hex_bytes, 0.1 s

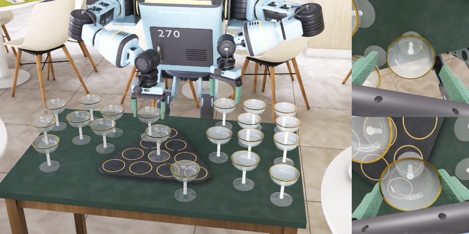R -104 829 1557, -1 100 -1, -99 -1 17, 91. L 185 824 1692, 1 100 -1, -78 2 63, 106. Base. Camera 960, 0 48 88, 100 1 0

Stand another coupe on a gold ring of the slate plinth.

81D7F58458008008003A380080387080080080009C800800800
